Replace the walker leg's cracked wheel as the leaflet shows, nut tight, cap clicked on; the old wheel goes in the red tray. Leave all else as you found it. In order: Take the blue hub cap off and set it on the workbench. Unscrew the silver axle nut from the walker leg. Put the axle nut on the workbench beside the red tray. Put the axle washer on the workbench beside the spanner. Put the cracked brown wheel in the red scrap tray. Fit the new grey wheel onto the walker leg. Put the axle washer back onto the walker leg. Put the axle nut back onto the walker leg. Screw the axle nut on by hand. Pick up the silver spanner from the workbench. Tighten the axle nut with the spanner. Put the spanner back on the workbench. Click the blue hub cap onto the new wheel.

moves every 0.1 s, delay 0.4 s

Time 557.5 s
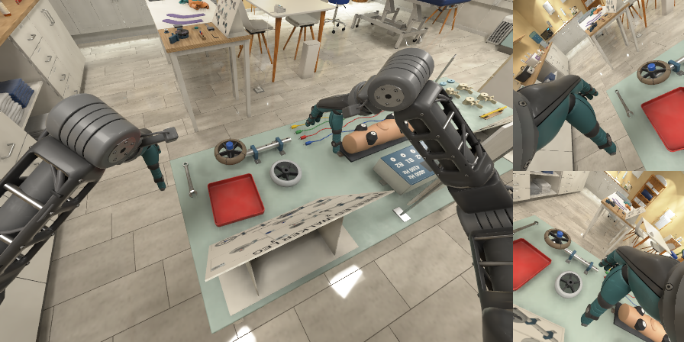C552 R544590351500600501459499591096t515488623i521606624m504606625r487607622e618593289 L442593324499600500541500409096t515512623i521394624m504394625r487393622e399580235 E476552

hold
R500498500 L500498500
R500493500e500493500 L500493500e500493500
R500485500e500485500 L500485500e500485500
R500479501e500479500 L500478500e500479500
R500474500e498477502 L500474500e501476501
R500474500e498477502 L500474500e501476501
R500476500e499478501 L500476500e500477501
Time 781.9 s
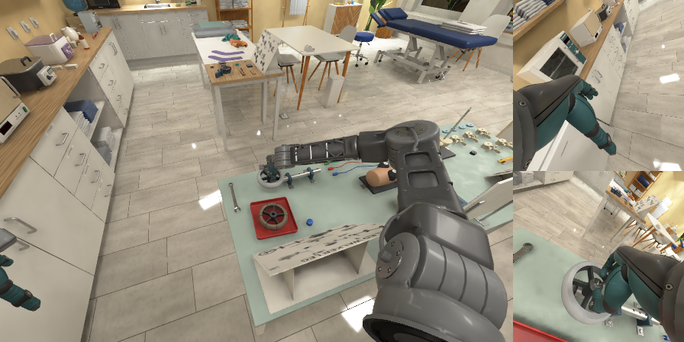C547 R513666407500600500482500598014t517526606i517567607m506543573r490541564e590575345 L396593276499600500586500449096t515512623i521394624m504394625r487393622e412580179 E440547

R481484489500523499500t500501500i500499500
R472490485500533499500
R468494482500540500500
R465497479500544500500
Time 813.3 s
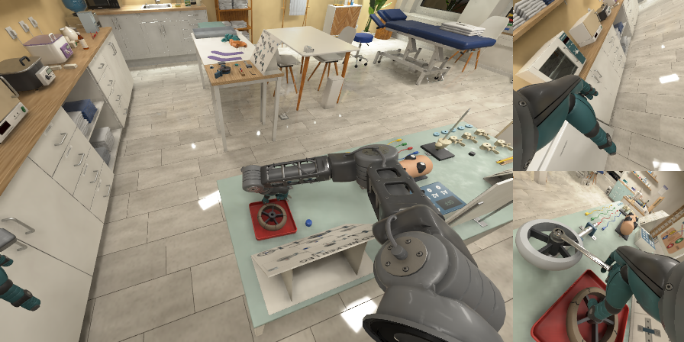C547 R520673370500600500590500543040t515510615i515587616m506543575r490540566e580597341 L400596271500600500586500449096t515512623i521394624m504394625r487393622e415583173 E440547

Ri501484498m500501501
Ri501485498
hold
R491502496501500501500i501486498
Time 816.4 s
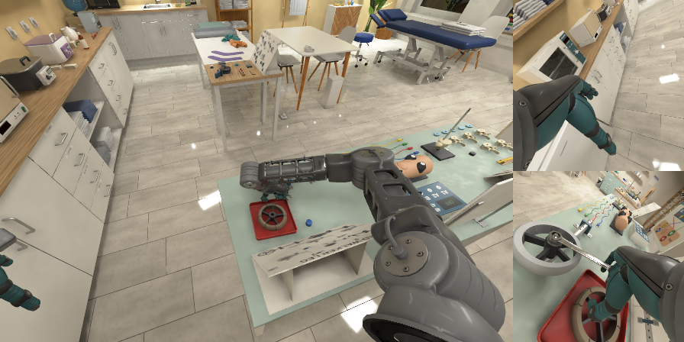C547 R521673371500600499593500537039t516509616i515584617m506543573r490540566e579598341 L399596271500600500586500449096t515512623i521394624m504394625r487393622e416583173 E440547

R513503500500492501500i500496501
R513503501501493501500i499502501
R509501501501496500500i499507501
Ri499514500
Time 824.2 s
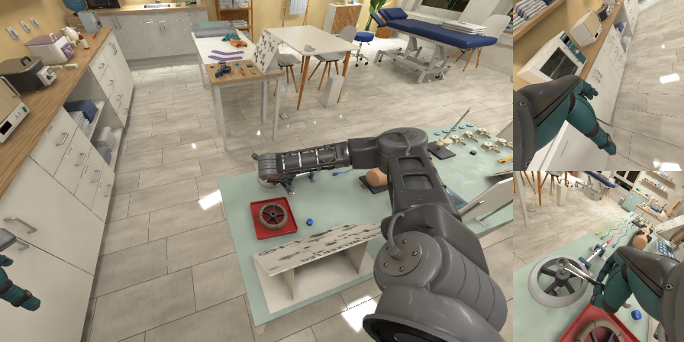C547 R520659391493599511585500553002t518532607i519555608m507544565r490541559e584583346 L396593276499600500586500449096t515512623i521394624m504394625r487393622e412580179 E440547

R460499500499507500500t500503498i501495498m500501499r500501499
R460500499500507501500
R460501499500507501500
R460503500500507501500t500503497i500496498m500500499r500501498
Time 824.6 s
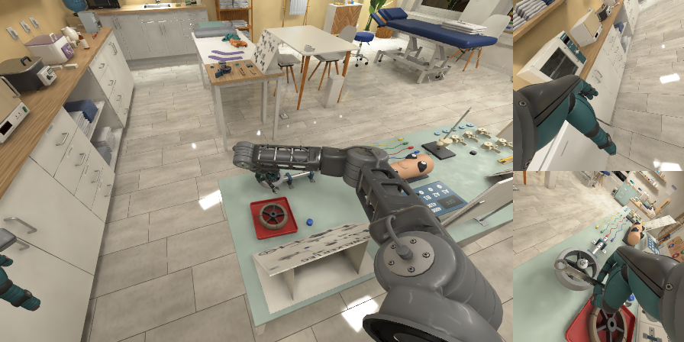C547 R503658390497600498589503545001t517532607i519554608m507544565r490541559e566598348 L396593276499600500586500449096t515512623i521394624m504394625r487393622e412580179 E440547

R461506500500507501500e454504494
R464511499500507501500
R468515500501506501500
R478523500500504501500
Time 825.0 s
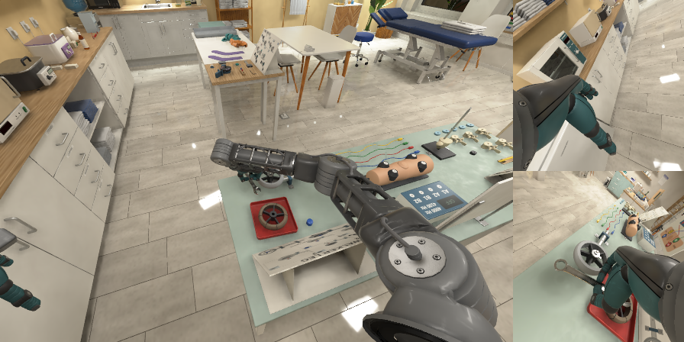C547 R486658390496600498593505535001t518533608i519554608m507545564r490542557e547604346 L396593276499600500586500449096t515512623i521394624m504394625r487393622e412580179 E440547

R489529500
R497533500
R499535500
R500535500
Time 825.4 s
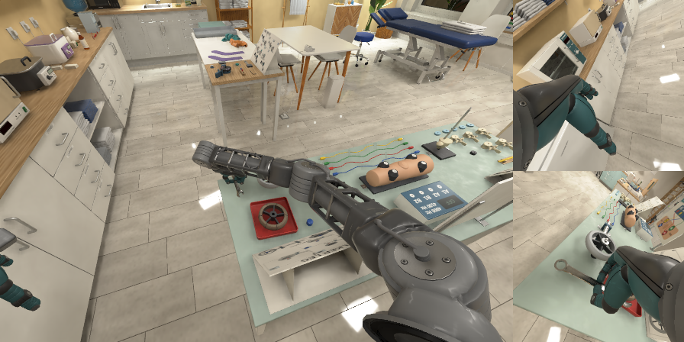C547 R473665390494600498596506527001t518533608i519554608m507545563r490543556e530605341 L396593276499600500586500449096t515512623i521394624m504394625r487393622e412580179 E440547

R500534500
R500528500
R500520500
R500510500
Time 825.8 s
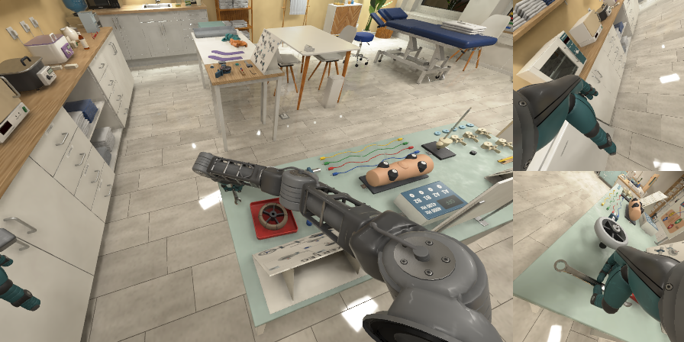C547 R472679390494600498596506527001t518533608i519554608m507545563r490543556e525609337 L396593276499600500586500449096t515512623i521394624m504394625r487393622e412580179 E440547

R500503500
hold
hold
Rt500504496i501497499m500501499
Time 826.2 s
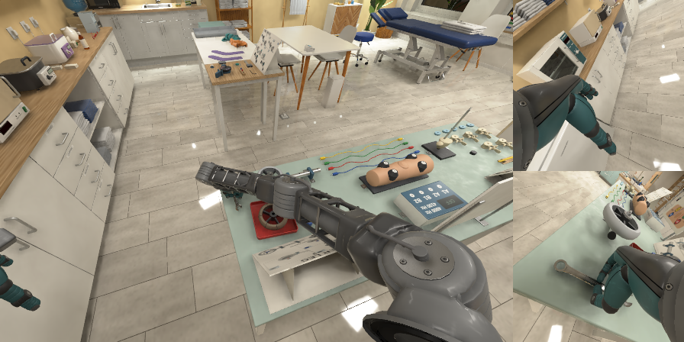C547 R472688390494600498596506527001t518533608i519554608m507545563r490543556e521612334 L396593276499600500586500449096t515512623i521394624m504394625r487393622e412580179 E440547

R500500500
R500502500
R500504500
R500506500
R500506500
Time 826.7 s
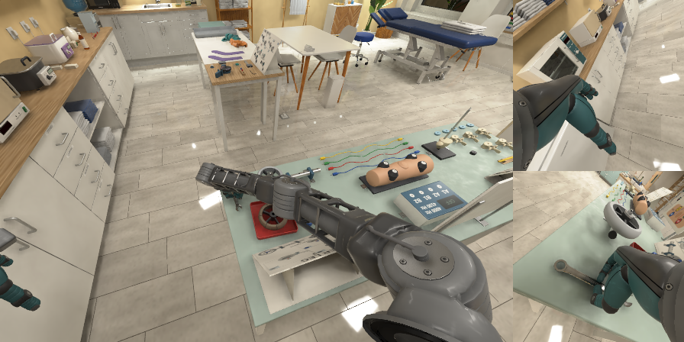C547 R472688390494600498596506527002t518533607i519554608m507545563r490543556e521612334 L396593276499600500586500449096t515512623i521394624m504394625r487393622e412580179 E440547

R500499500
hold
hold
hold
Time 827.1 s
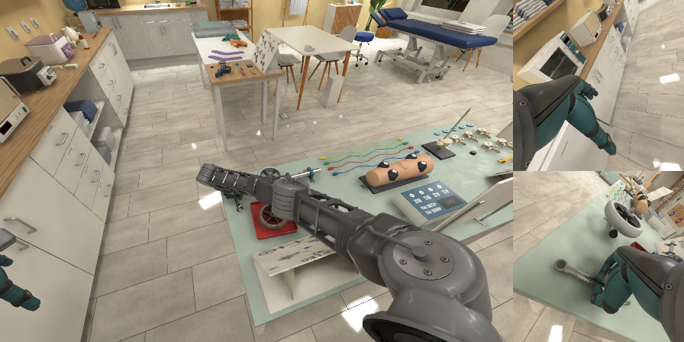C547 R472690390494600498596506527002t517534606i519556609m507546563r490543556e520612333 L396593276499600500586500449096t515512623i521394624m504394625r487393622e412580179 E440547

hold
hold
Rt500501499i500495498
Ri500498499
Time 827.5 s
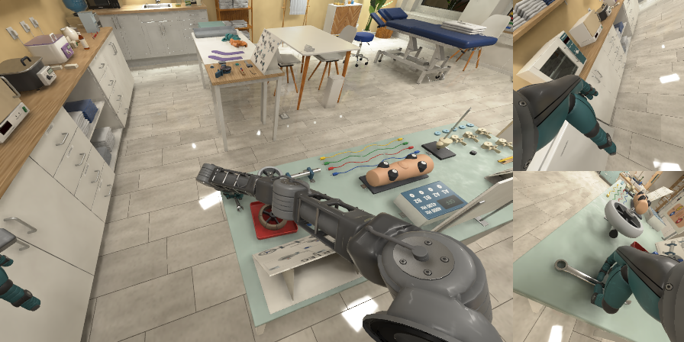C547 R472690390494600498596506527002t517534606i519557609m507546563r490543556e520612333 L396593276499600500586500449096t515512623i521394624m504394625r487393622e412580179 E440547

Rt500499500i500501500
Rt500497500i500504500
Rt500495500i500505500
Rt500490500i499514499m500499505r500498504
Rt500493501i499511499m500498507r500499505
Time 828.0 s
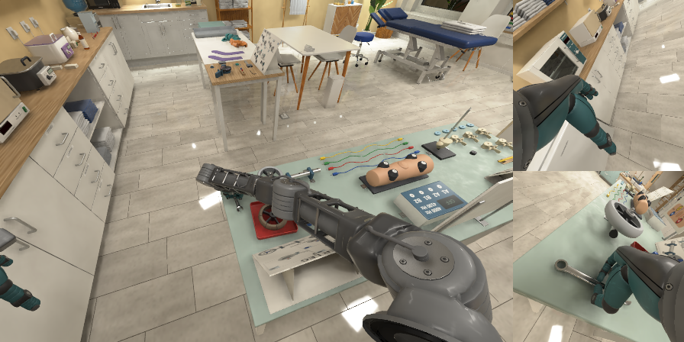C547 R472690390494600498596506527003t517533607i519557609m507546563r490543556e520612333 L396593276499600500586500449096t515512623i521394624m504394625r487393622e412580179 E440547

Rt500496500i499507499m500498507r500499505
Ri499501499m499500506r500499506
Rm499500505
Rr500499503
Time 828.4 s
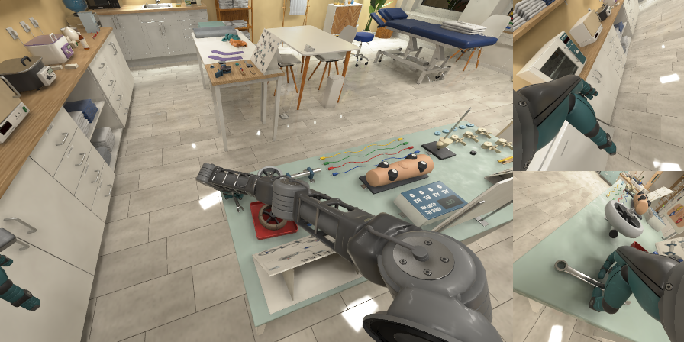C547 R472690390494600498596506527017t517524607i518569609m507544567r490542559e520612333 L396593276499600500586500449096t515512623i521394624m504394625r487393622e412580179 E440547

R500498500
R500493500r500500501
R500480500
R500467500
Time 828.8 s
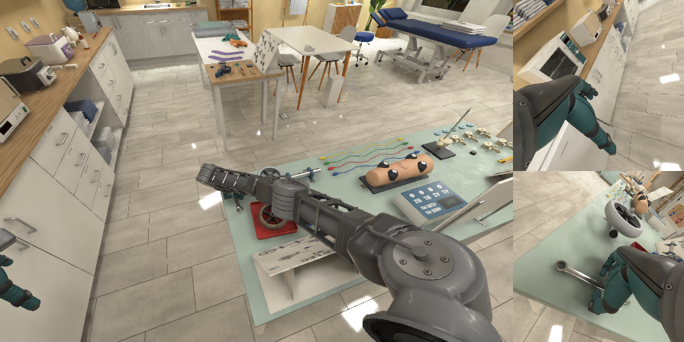C547 R472690390494600498596506527018t517524607i517570608m506543574r490540565e520612333 L396593276499600500586500449096t515512623i521394624m504394625r487393622e412580179 E440547

R500459501
R501458500
R500458500
R500461500
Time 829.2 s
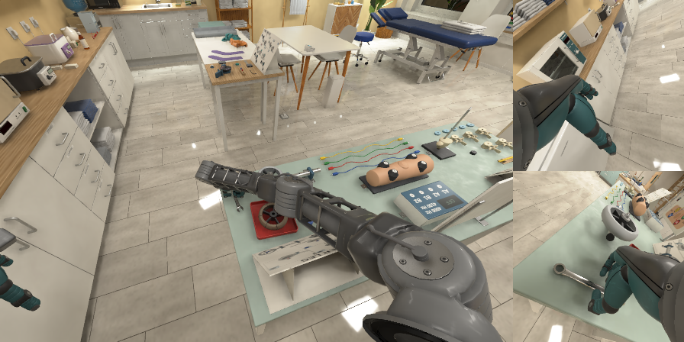C547 R472682390494600498596506527018t517524607i517570608m506543574r490540566e525611336 L396593276499600500586500449096t515512623i521394624m504394625r487393622e412580179 E440547

R500475500500500500500
hold
hold
hold
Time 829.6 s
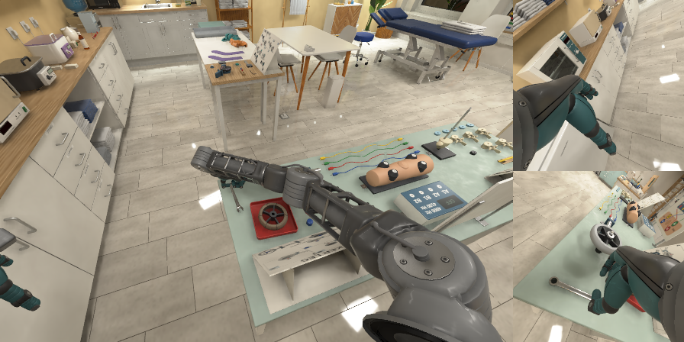C547 R472664390494600498596506527018t517524607i517570608m506543574r490540566e530607341 L396593276499600500586500449096t515512623i521394624m504394625r487393622e412580179 E440547

hold
Rt500498504i499504506m500500504
Rt500489513i500515515m499505522
Rt502476517i501527516m499527543
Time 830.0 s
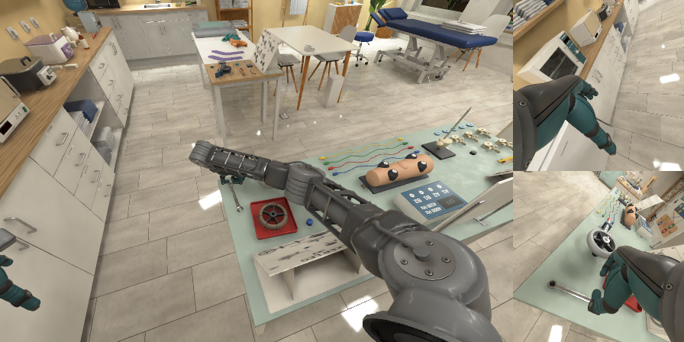C547 R472662390494600498596506527018t517524607i517570608m506543574r490540566e530606341 L396593276499600500586500449096t515512623i521394624m504394625r487393622e412580179 E440547

Rt498469511i507527509m500552544
Rt498477503i506517501m501550526
Rt497489499i505507499m501536506
Rt499496499m501517500
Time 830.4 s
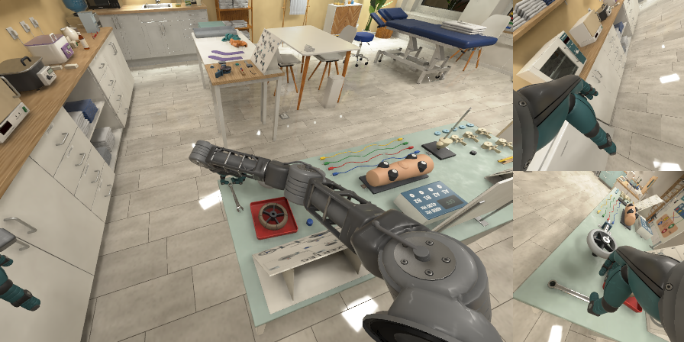C547 R472662390494600498596506527042t518511620i517588623m505549600r490540566e530606341 L396593276499600500586500449096t515512623i521394624m504394625r487393622e412580179 E440547

hold
R503499499t500505501i500494501m500493500e505497503
R519492492501497498500t500512501i500488501m500489499e528489513
R538486484501494497500t500513501i500487501m500489500e552478522
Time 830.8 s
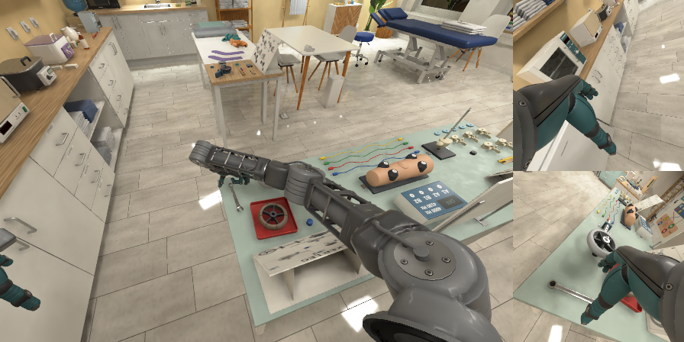C547 R472662390494600498596506527096t515489623i524605625m506604626r490540566e530606341 L396593276499600500586500449096t515512623i521394624m504394625r487393622e412580179 E440547

R551487478501492496500t500512500i500489500m500488500e561473521
R553489476500492496500t500511500i500489500m500488500e559474514
R552492475500492497500t500512500i500490500m500488500e557477507
R552495476499492498500t500501500i500501500m500499500
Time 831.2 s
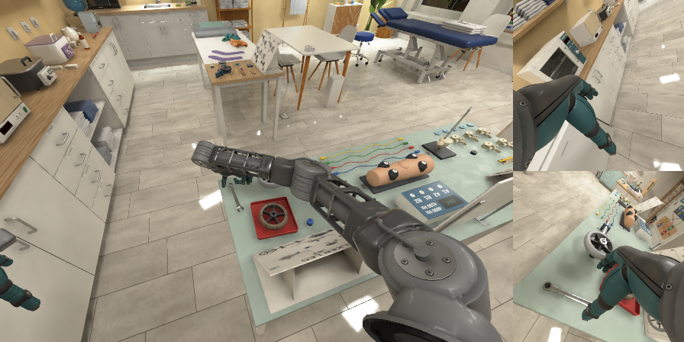C547 R480659387496600500595504531080t515499625i524594626m506595625r490540566e541602346 L396593276499600500586500449096t515512623i521394624m504394625r487393622e413580179 E440547

R553497476499492499500t500511499i500497499m500495499r500500499
R553498477499493500500t500503500i500496500m500496500r500500501
R553499477499493500500t500504500i500496500r500500501
R552500477499492500500t500507500i500496500m500496500r500500499
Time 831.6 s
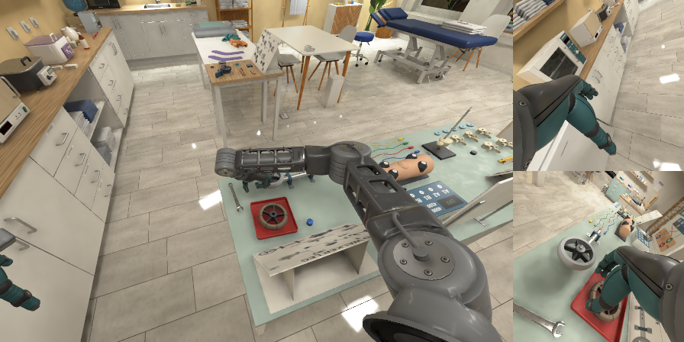C547 R502656376500600501591500542056t515511625i524583626m506582626r490540566e566591350 L396593276499600500586500449096t515512623i521394624m504394625r487393622e412580179 E440547

R551503476499492500500t501521496i499490499m500490498r500500497
R551507477499492500500t500498500i500499500m500501500r500499500
R550512478499493499500r500500501
R549516478500493499500t499490501i501502500m500503501
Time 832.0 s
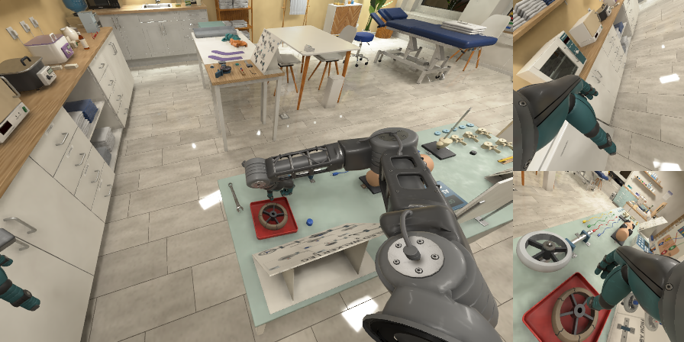C547 R524655367500600501585500552046t515517624i524579626m506578625r490540566e587577346 L396593276499600500586500449096t515512623i521394624m504394625r487393622e412580179 E440547

R547520478500493500500e519472484
R544521480499493500500i500499500
R528513487
hold
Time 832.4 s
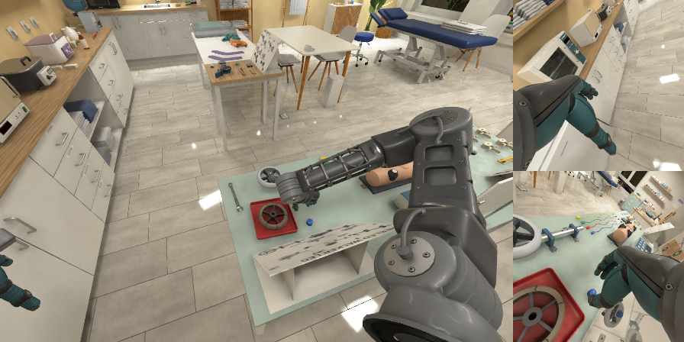C547 R545660357500600501579499561045t515517624i524577625m506578625r490540566e599561339 L396593276499600500586500449096t515512623i521394624m504394625r487393622e412580179 E440547

R500500500
R499500500500500500500
hold
R499502501
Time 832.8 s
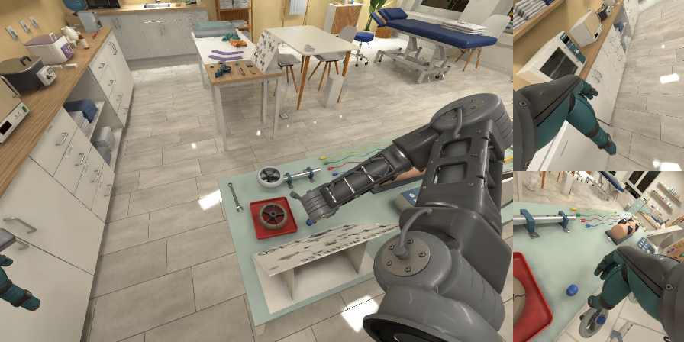C547 R557666352500600500575500566044t515517624i524576625m506576625r490540566e602555336 L396593276499600500586500449096t515512623i521394624m504394625r487393622e412580179 E440547

R495513506
R491525510
R489530512
R490529512
R493524509
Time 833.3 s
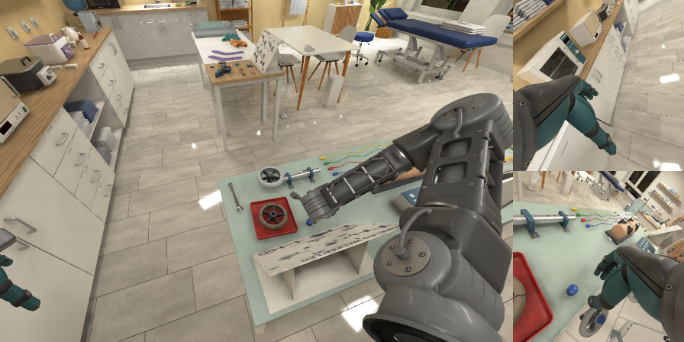C547 R557667352500600500575500566044t515517624i524576625m506576625r490540566e601557337 L396593276499600500586500449096t515512623i521394624m504394625r487393622e412580179 E440547

R497519504
R499516501
R500514500
R500509500
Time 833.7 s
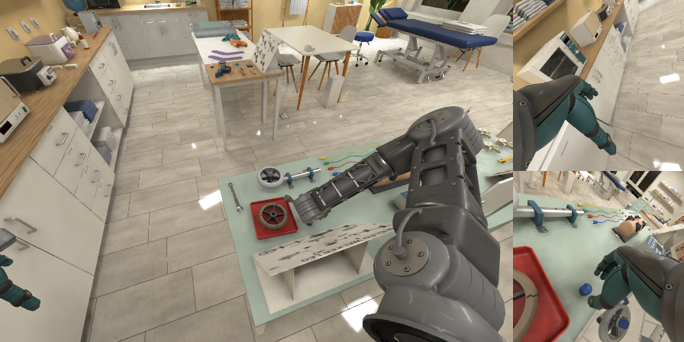C547 R553679357500600500575500566044t515517624i524576625m506576625r490540566e596568342 L396593276499600500586500449096t515512623i521394624m504394625r487393622e412580179 E440547

hold
R500500500
Rt500504501i500495500m500495500
hold
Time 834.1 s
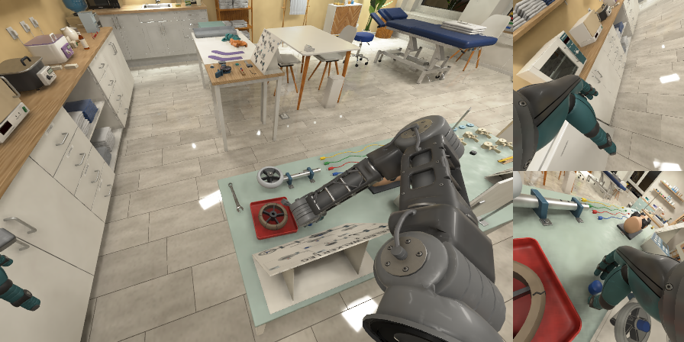C547 R552685357500600500575500566044t515517624i524576625m506576625r490540566e594572343 L396593276499600500586500449096t515512623i521394624m504394625r487393622e412580179 E440547

Rt500504500i500495500m500495500
Rt500505500i500495500m500495500
Rt500505500i500495500m500495500
Rt500504500i500495500m500495500
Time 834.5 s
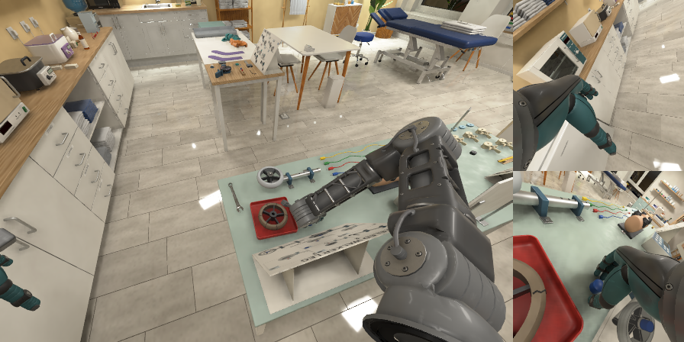C547 R552686357500600500575500566037t515520625i524573625m506572625r490540566e594572343 L396593276499600500586500449096t515512623i521394624m504394625r487393622e412580179 E440547

Rt500505500i500495500m500495500
Rt500505500i500495500m500495500
Rt500505500i500495500m500495500
Rt500500499i500495500m500500499
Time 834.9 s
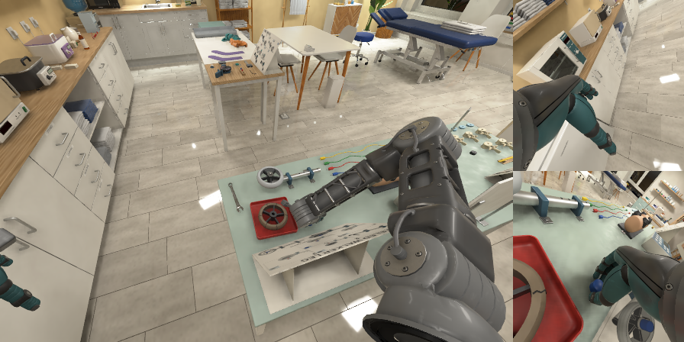C547 R552686357500600500575500566026t515525625i524567625m506566625r490540566e594572343 L396593276499600500586500449096t515512623i521394624m504394625r487393622e412580179 E440547

Rt500503499i500498500m500498499
Rt501514496i499495498m500493497r500500499
Rt502524493i498491497m500489496r500500497
Ri498491497
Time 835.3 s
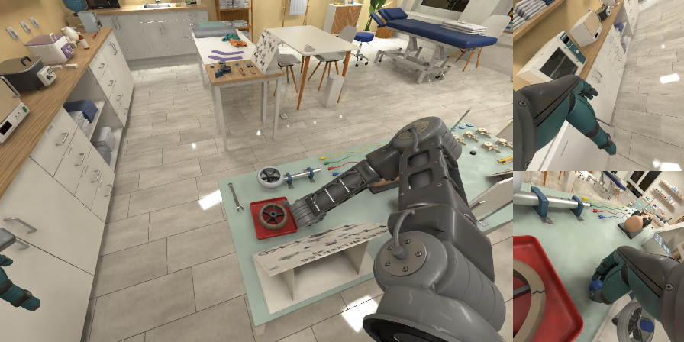C547 R552685357500600500575500566020t515527625i524561626m506563626r490540566e594572343 L396593276499600500586500449096t515512623i521394624m504394625r487393622e412580179 E440547

Rm499489496r500500497
Rm499488495r500500497
hold
Rr500500497
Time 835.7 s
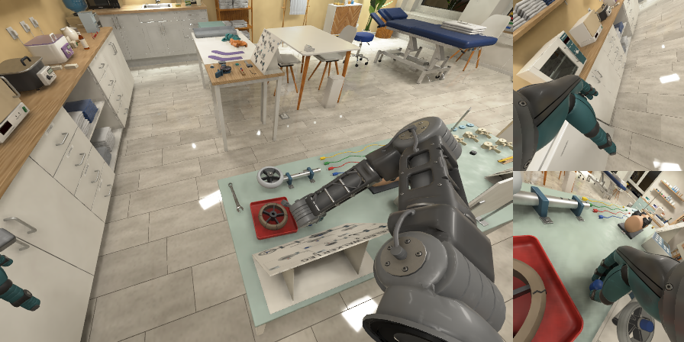C547 R552686357500600500575500566017t516530624i524561626m507563626r490540563e594572343 L396593276499600500586500449096t515512623i521394624m504394625r487393622e412580179 E440547

hold
R500498500r500501497
R500486500
R500473501
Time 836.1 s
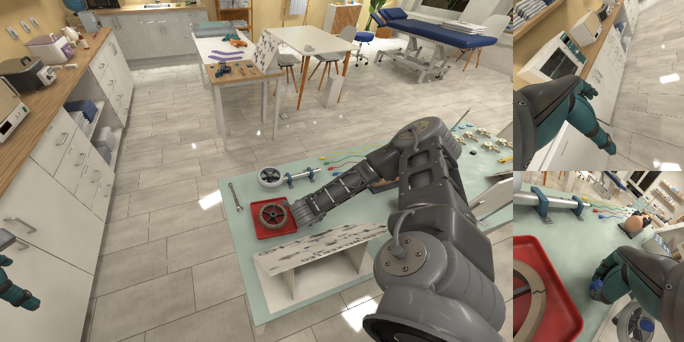C547 R552686357500600500575500566017t516530624i523561626m506563626r490540560e594572343 L396593276499600500586500449096t515512623i521394624m504394625r487393622e412580179 E440547

R498465504500499500500t501520493i499491496r500501499
R495463507500497500500
R488460514500494500500
R482458521500491500500
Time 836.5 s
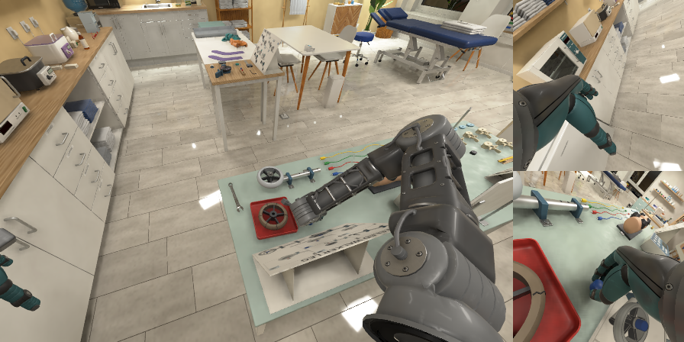C547 R552680357500600500575500566017t516530624i523561626m506563626r490541557e596568342 L396593276499600500586500449096t515512623i521394624m504394625r487393622e412580179 E440547

R478460527500490500500
R476466530500489500500
R472476534500487501500
R469485537500484501500
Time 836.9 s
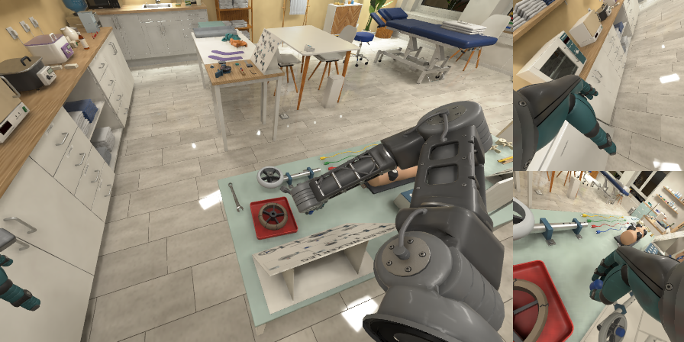C547 R547663363500600500569500572017t515530624i524560625m506563626r490542556e600559338 L396593276499600500586500449096t515512623i521394624m504394625r487393622e412580179 E440547

R466493540500482500500
R465498543500482500500t501523492i498490497m500487494r500501499
R464501544500482500500t501526491i498489496m500486494
R464502543500482501500t502528489i497488495m499484493
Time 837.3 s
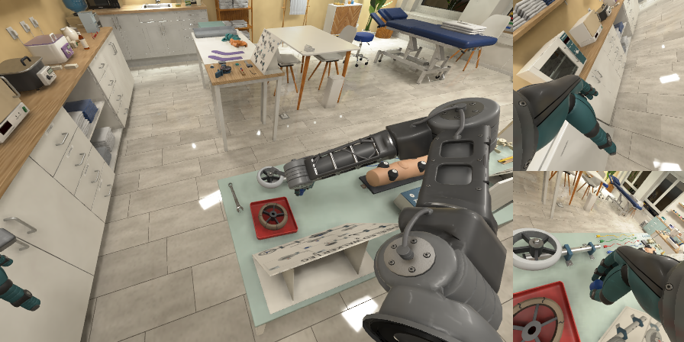C547 R536652377500600500554500584017t515530624i524560625m506563626r490542556e600559338 L396593276499600500586500449096t515512623i521394624m504394625r487393622e412580179 E440547

R466503541501482501500
R469504538501483501500i498488496
R479509526501489500500
R490513512
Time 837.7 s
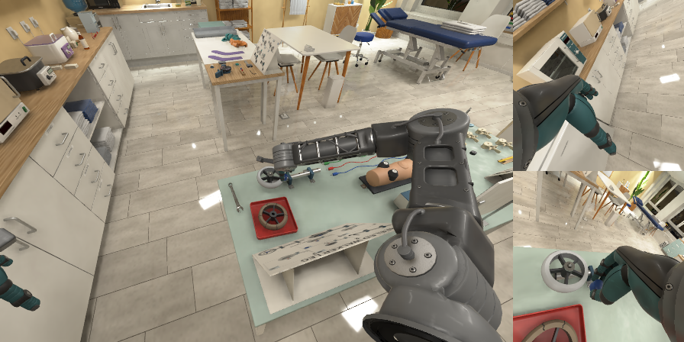C547 R521652395500600499531501595016t515530624i524559625m506563625r490543556e593569343 L396593276499600500586500449096t515512623i521394624m504394625r487393622e412580179 E440547

R497511503
Rt501520493i498492497m501488495
Rt501519494
hold
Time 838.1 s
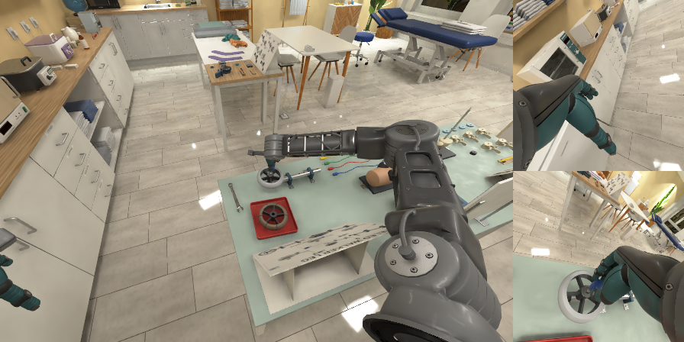C547 R512655406500600500515500599016t515530624i524559625m505563625r490543556e588576346 L396593276499600500586500449096t515512623i521394624m504394625r487393622e412580179 E440547

hold
R500502500
R500505500
R500506499t502521493
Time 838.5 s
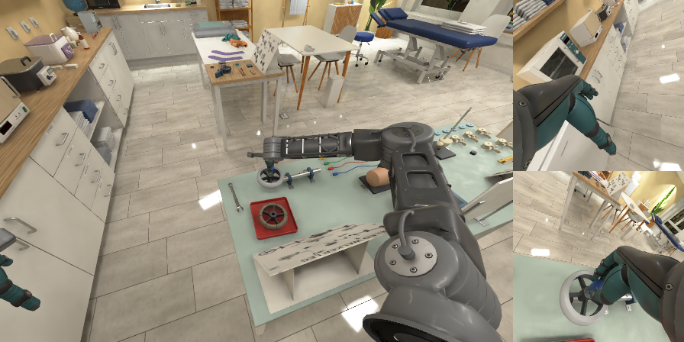C547 R512656406500600500515500599017t515529624i524559625m507563626r490543556e587577346 L396593276499600500586500449096t515512623i521394624m504394625r487393622e412580179 E440547

R501506500
R501506500
R500506500
R500506500
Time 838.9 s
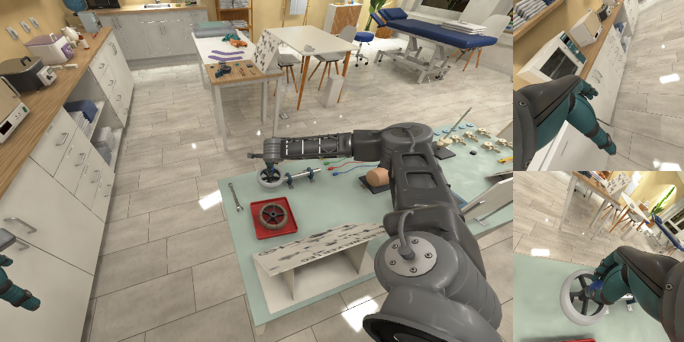C547 R512657406500600500515500599017t515529624i524559625m507563626r490543556e587577346 L396593276499600500586500449096t515512623i521394624m504394625r487393622e412580179 E440547

R500506500
R500506499
R499506499
R500506500
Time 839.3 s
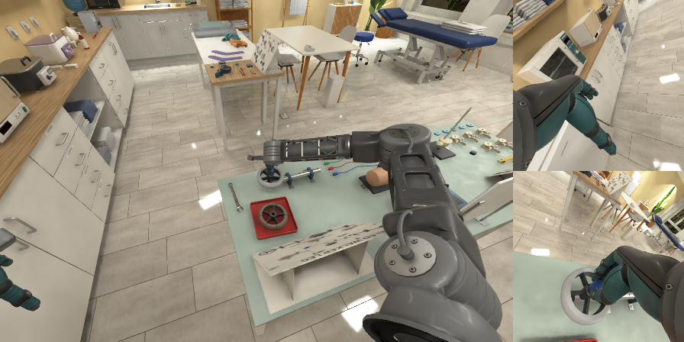C547 R512660406500600500515500599017t515529624i524559625m507563626r490543556e586578346 L396593276499600500586500449096t515512623i521394624m504394625r487393622e412580179 E440547

R500507499t503522493
R501509499t504526491i498491497m499487495
R501510499t504528490i498490497m499486494
Rt504530489i498490496m499486494
